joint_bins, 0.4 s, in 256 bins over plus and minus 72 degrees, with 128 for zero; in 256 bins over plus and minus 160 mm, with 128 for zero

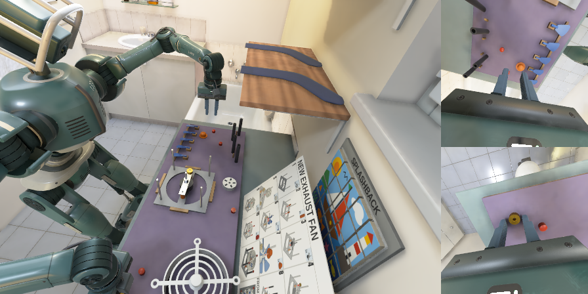R joints 100 80 -108 107 -91 81 -154, 397 -412 34, 0 0 -100, -2 100 0, 33. L joints 120 40 -113 88 -68 89 -42, 504 228 189, 0 1 -100, -99 -10 0, 26. Torso joints 327. Base. Camera 622 -532 675, -6 75 -66, 99 15 7

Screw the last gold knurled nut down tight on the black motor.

127 128 128 128 128 127 128 42 128 128 128 128 128 128 128 60 128 128 128 128
